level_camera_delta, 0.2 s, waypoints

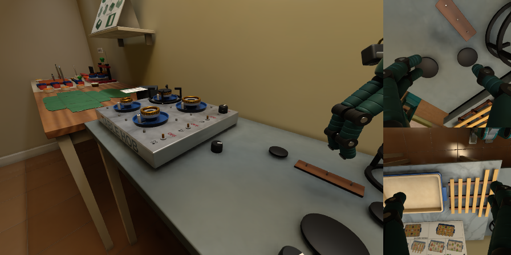R 399 -32 -308, 0 100 0, -71 0 71, 126, tips 0 -75 146, 12 74 147, -12 74 147. L 265 117 180, -1 100 0, 99 1 -11, 78, tips 0 48 146, 12 -47 147, -12 -47 146. Base. Head 45 26. Camera 242, 0 44 90, 100 0 0

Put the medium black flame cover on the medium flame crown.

R500500500500500500500 L539516480500502499501t500499500i500499500m500499500 B500500500 E499500
